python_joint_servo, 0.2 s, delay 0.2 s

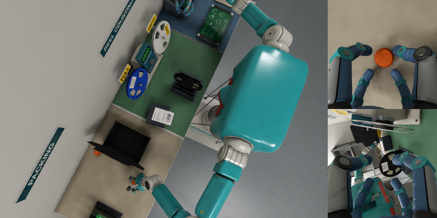R joints 36 47 -4 65 117 -97 158, 507 -333 226, 3 95 -32, -83 -15 -53, 46, tips 0 -30 123, 29 0 123, 0 30 123, -30 0 123. L joints 1 94 -38 109 -142 45 45, 355 617 34, 40 35 -85, 92 -14 37, 47, tips 0 30 123, 30 0 123, 0 -30 123, -30 0 123. Torso joints 493. Base. Camera 310 336 1279, 6 -13 -99, -91 -41 0
right.servo_j([0.637, 0.824, -0.069, 1.128, 2.044, -1.701, 2.757])
right.gripper.move(0.046)
right.move_thumb(0.000, -0.030, 0.123)
right.move_index(0.029, 0.000, 0.123)
right.move_middle(0.000, 0.030, 0.123)
right.move_ring(-0.030, 0.000, 0.123)
left.servo_j([0.018, 1.635, -0.671, 1.896, -2.474, 0.786, 0.793])
left.gripper.move(0.047)
left.move_thumb(0.000, 0.030, 0.123)
left.move_index(0.030, 0.000, 0.123)
left.move_middle(0.000, -0.030, 0.123)
left.move_ring(-0.030, 0.000, 0.123)
torso.move(0.493)
base.move(0.000, 0.000, 0.000)

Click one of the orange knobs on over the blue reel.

right.servo_j([0.638, 0.824, -0.070, 1.127, 2.043, -1.701, 2.757])
right.move_index(0.030, 0.000, 0.123)
right.move_middle(0.000, 0.031, 0.123)
left.servo_j([0.030, 1.582, -0.682, 1.847, -2.496, 0.783, 0.769])
left.move_thumb(0.000, 0.031, 0.123)
